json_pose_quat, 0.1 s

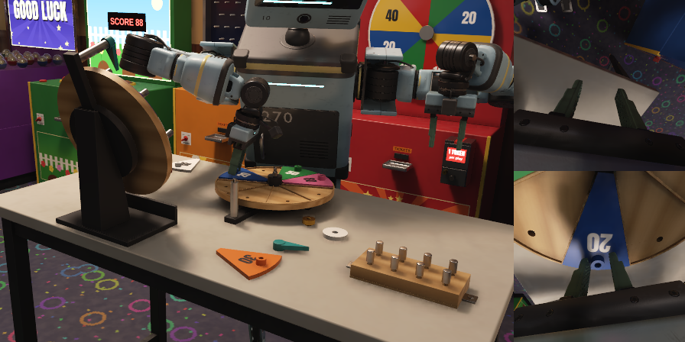R 373 -120 904, -2 -24 -97, 100 -7 0, 30. L 362 399 1005, 0 0 -100, 22 97 0, 52. Base. Camera 1702 178 1304, -94 -17 -29, -19 98 3
{"right": {"position": [0.373, -0.120, 0.904], "rotation": [0.083, 0.728, 0.675, -0.088], "gripper": 0.030}, "left": {"position": [0.362, 0.399, 1.005], "rotation": [0.002, -0.112, -0.994, -0.001], "gripper": 0.052}, "base": [0.000, 0.000, 0.000]}

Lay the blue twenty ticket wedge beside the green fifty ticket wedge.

{"right": {"position": [0.373, -0.120, 0.903], "rotation": [0.083, 0.728, 0.675, -0.089], "gripper": 0.034}}
